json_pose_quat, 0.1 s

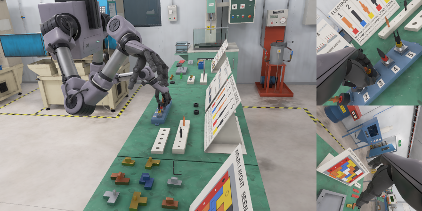R 482 -506 443, 2 -57 -82, 96 -23 19, 96, tips 15 -12 123, 26 105 124, 5 106 125, -16 106 122, -40 102 103. L 368 269 66, -1 0 -100, -98 19 1, 29, tips 15 -27 124, 23 -71 125, 5 -71 125, -11 -40 66, -27 -37 60. Base. Camera 670 -1210 666, -20 90 -38, 98 19 -6
{"right": {"position": [0.482, -0.506, 0.443], "rotation": [0.250, 0.765, 0.569, -0.170], "gripper": 0.096, "thumb": [0.015, -0.012, 0.123], "index": [0.026, 0.105, 0.124], "middle": [0.005, 0.106, 0.125], "ring": [-0.016, 0.106, 0.122], "little": [-0.040, 0.102, 0.103]}, "left": {"position": [0.368, 0.269, 0.066], "rotation": [0.001, 0.635, -0.772, -0.004], "gripper": 0.029, "thumb": [0.015, -0.027, 0.124], "index": [0.023, -0.071, 0.125], "middle": [0.005, -0.071, 0.125], "ring": [-0.011, -0.040, 0.066], "little": [-0.027, -0.037, 0.060]}, "base": [0.000, 0.000, 0.000]}

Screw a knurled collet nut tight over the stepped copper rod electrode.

{"right": {"position": [0.483, -0.506, 0.443]}, "left": {"position": [0.369, 0.270, 0.067], "rotation": [0.000, 0.445, -0.895, -0.004], "gripper": 0.012, "thumb": [0.016, -0.037, 0.121], "index": [0.022, -0.064, 0.123], "middle": [0.005, -0.066, 0.123], "ring": [-0.011, -0.040, 0.063], "little": [-0.027, -0.037, 0.058]}}
